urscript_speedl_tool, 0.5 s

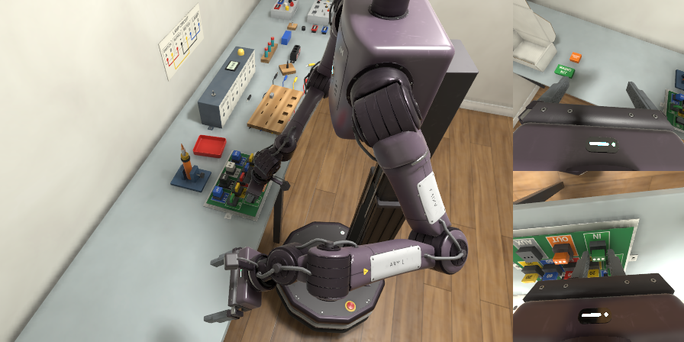R -46 1005 717, -28 95 10, -32 0 -95, 34. L -111 729 272, -75 66 3, 3 -1 100, 110. Base. Camera 1051, -2 77 64, 100 3 0

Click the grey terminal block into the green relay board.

speedl(in_tool([-0.026, -0.027, -0.064, 0.00, 0.00, 0.00]), a=5) # right
rq_move(168) # right
speedl(in_tool([0.000, 0.000, 0.000, 0.00, 0.00, 0.00]), a=5) # left
rq_move(0) # left
set_base([0.000, 0.000, 0.000])
